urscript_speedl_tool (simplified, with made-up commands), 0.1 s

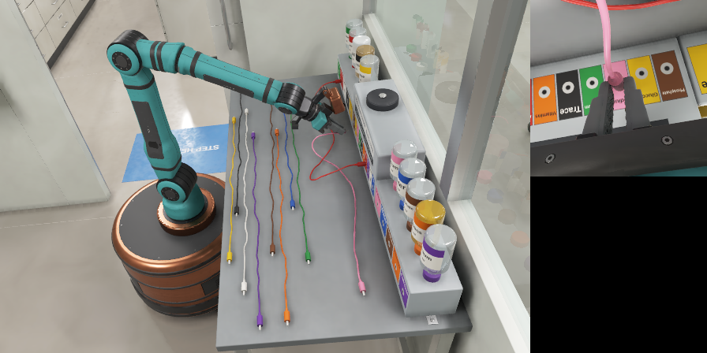R 150 946 1233, 73 68 7, -9 0 100, 13. Camera 1031, -8 68 73, 99 11 0

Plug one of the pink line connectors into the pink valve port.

speedl(in_tool([0.008, 0.000, 0.047, 0.07, 0.01, 0.06]), a=5)
rq_move(255)
